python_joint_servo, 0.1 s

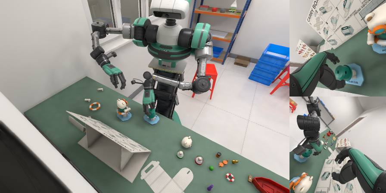R joints 107 70 -106 111 130 -40 -60, 472 -149 1116, 27 25 -93, 18 94 30, 36, tips 14 21 124, 24 73 125, 7 73 125, -10 41 66, -21 40 59. L joints 50 17 -75 107 12 -111 76, 410 14 925, -6 24 -97, -98 -18 1, 63, tips 14 -8 124, 24 -85 125, 6 -87 125, -10 -41 62, -21 -39 56. Torso joints 341. Base. Camera 983 248 1619, -66 -31 -68, -40 92 -2
right.servo_j([1.875, 1.225, -1.854, 1.938, 2.272, -0.692, -1.050])
right.gripper.move(0.036)
right.move_thumb(0.014, 0.021, 0.124)
right.move_index(0.024, 0.073, 0.125)
right.move_middle(0.007, 0.073, 0.125)
right.move_ring(-0.010, 0.041, 0.066)
right.move_little(-0.021, 0.040, 0.059)
left.servo_j([0.878, 0.297, -1.316, 1.865, 0.218, -1.932, 1.318])
left.gripper.move(0.063)
left.move_thumb(0.014, -0.008, 0.124)
left.move_index(0.024, -0.085, 0.125)
left.move_middle(0.006, -0.087, 0.125)
left.move_ring(-0.010, -0.041, 0.062)
left.move_little(-0.021, -0.039, 0.056)
torso.move(0.341)
base.move(0.000, 0.000, 0.000)

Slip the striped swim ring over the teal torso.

right.servo_j([1.876, 1.225, -1.854, 1.938, 2.272, -0.691, -1.049])
right.gripper.move(0.037)
right.move_ring(-0.010, 0.040, 0.065)
right.move_little(-0.022, 0.040, 0.058)
left.servo_j([0.894, 0.283, -1.298, 1.872, 0.232, -1.961, 1.305])
left.gripper.move(0.060)
left.move_thumb(0.015, -0.010, 0.124)
left.move_index(0.024, -0.084, 0.125)
left.move_middle(0.006, -0.084, 0.125)
left.move_ring(-0.010, -0.041, 0.064)
left.move_little(-0.021, -0.040, 0.058)
